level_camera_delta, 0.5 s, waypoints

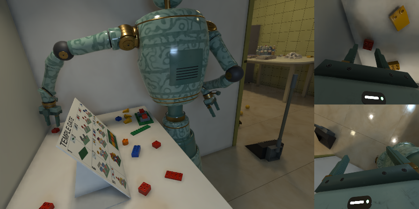R 394 508 1059, 39 89 -22, -54 3 -84, 110. L -682 423 871, -14 99 1, 99 14 -7, 50. Base. Camera 1240, -3 37 93, 100 8 0

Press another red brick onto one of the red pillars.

R500500500 L501520500500500500500
